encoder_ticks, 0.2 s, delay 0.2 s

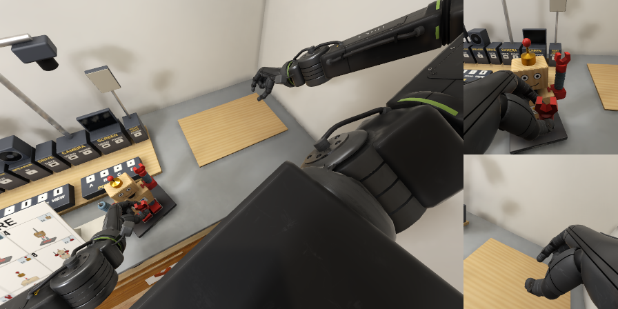R joints 23 120 -57 125 9 -7 121, 403 -440 1135, 26 28 -92, 93 -31 17, 17, tips 12 19 104, 12 60 105, 6 37 62, -8 33 55, -18 33 50. L joints 61 47 -103 140 1 -69 132, 371 25 1037, 9 -61 -79, -99 -16 1, 7, tips 13 -26 104, 13 -55 105, 5 -37 56, -8 -35 50, -18 -34 45. Torso joints 874. Base. Head -43 57. Camera 103 -49 1530, 39 -37 -84, -68 -73 0
2312,3410,1398,3474,2156,1964,3422,17,12,19,104,12,60,105,6,37,62,-8,33,55,-18,33,50,2742,2584,878,3637,2065,1268,3552,7,13,-26,104,13,-55,105,5,-37,56,-8,-35,50,-18,-34,45,874,0,0,2048,1557,2700

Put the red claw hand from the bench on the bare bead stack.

2311,3411,1399,3475,2156,1963,3422,17,12,19,104,12,59,105,6,37,62,-8,34,55,-18,33,50,2853,2734,968,3656,2251,1296,3537,0,13,-31,103,14,-51,104,5,-37,57,-8,-35,49,-18,-35,45,873,0,0,2048,1557,2700
